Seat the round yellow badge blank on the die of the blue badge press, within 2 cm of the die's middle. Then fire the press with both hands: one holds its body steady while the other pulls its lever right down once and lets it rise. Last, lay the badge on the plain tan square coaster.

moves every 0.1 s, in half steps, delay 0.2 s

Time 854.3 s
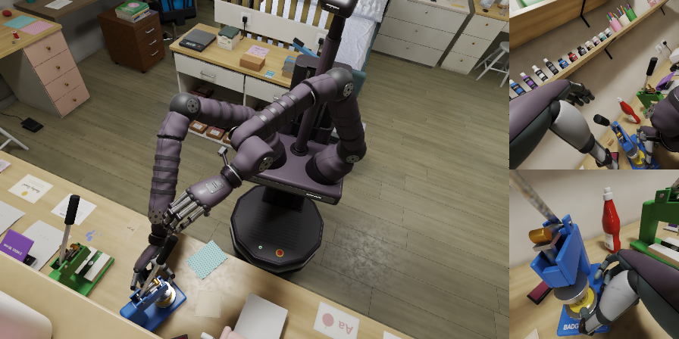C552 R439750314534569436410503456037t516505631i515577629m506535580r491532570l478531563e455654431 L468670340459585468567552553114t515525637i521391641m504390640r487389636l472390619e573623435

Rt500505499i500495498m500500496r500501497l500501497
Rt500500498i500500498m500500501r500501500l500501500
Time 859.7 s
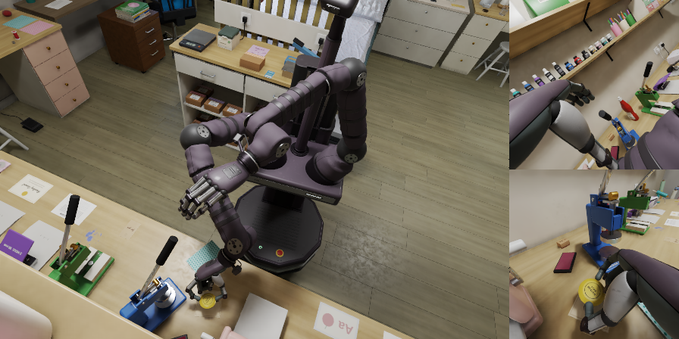C552 R480753306501578438400501499028t515512623i514573623m506537565r491536557l477535552e464667408 L477665346459585468567552553114t515525637i521391641m504390640r487389636l472390619e581619442

R503512503
R502526507
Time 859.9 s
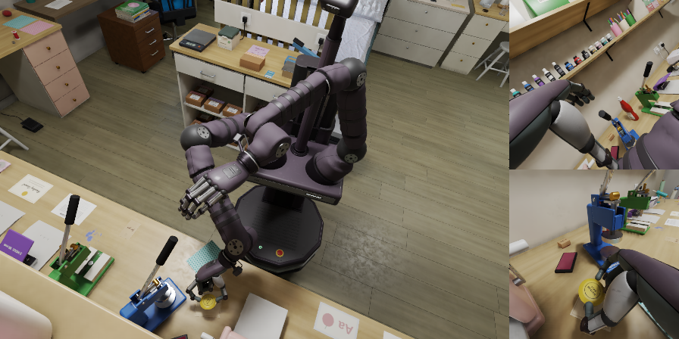C552 R481753306501578437400501499028t515512623i514573623m506537565r491536557l477535552e464668408 L477665346459585468567552553114t515525637i521391641m504390640r487389636l472390619e581619442

R502542510
R502546510
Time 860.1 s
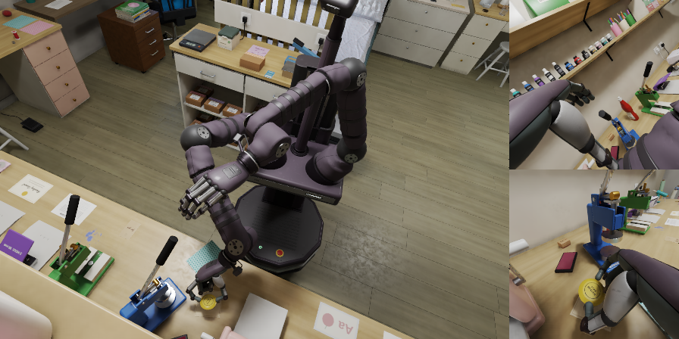C552 R481754306501578437400501499028t515512623i514573623m506537565r491536557l477535552e464668408 L477665346459585468567552553114t515525637i521391641m504390640r487389636l472390619e581619442

R502542507
R501532504t500504499i501495499l500501500
